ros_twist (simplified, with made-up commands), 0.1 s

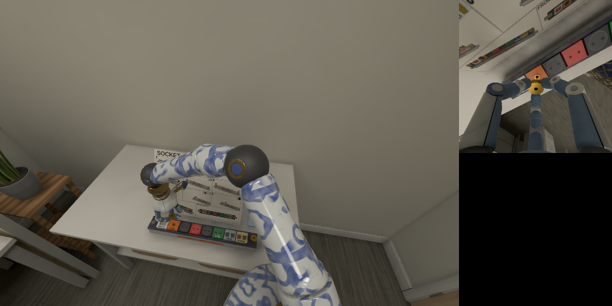R 346 456 120, 0 -1 -100, -90 -44 1, 20, tips 0 -16 146, 16 10 146, -16 10 146. Base. Camera 22 165 811, 72 12 -69, 16 -99 0

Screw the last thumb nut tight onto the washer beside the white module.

twist: {linear: {x: -0.021, y: 0.237, z: -0.023}, angular: {x: -0.01, y: -0.01, z: 1.55}}
gripper: {position: 0.006}
thumb: {thumb_x: 0.000, thumb_y: 0.000, thumb_z: 0.000}
index: {index_x: 0.000, index_y: 0.000, index_z: 0.000}
middle: {middle_x: 0.000, middle_y: 0.000, middle_z: 0.000}
cmd_vel: {linear: {x: 0.000, y: 0.000}, angular: {z: 0.00}}
